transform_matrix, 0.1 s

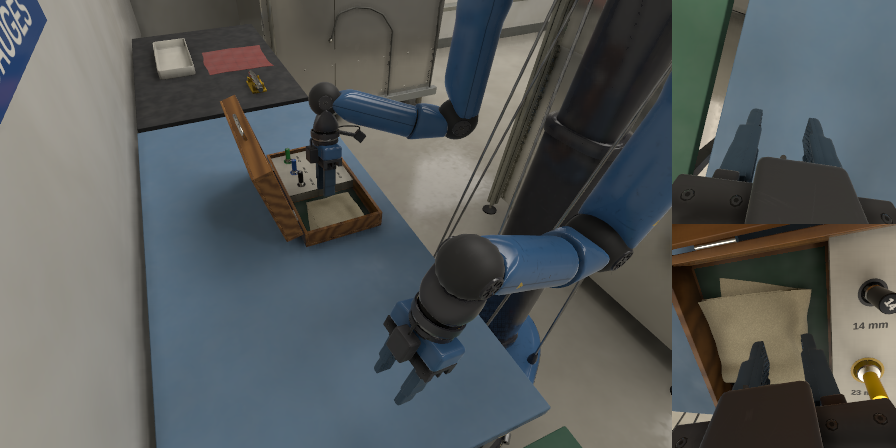R 371 -310 70, 11 19 -98, -6 -98 -20, 34. L 527 215 141, 35 0 -94, 0 -100 0, 42. Base. Camera 716 393 691, -34 -64 -69, -88 48 -1
right matrix: 0.992 -0.064 0.113 0.371 -0.084 -0.979 0.188 -0.310 0.098 -0.196 -0.976 0.070; gripper: 0.034
left matrix: 0.938 0.001 0.347 0.527 0.000 -1.000 0.002 0.215 0.347 -0.002 -0.938 0.141; gripper: 0.042
base: 0.000 0.000 0.000

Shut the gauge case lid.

right matrix: 0.967 -0.183 0.176 0.381 -0.215 -0.959 0.187 -0.321 0.134 -0.218 -0.967 0.097
left matrix: 0.938 0.001 0.347 0.527 0.000 -1.000 0.002 0.216 0.347 -0.002 -0.938 0.141
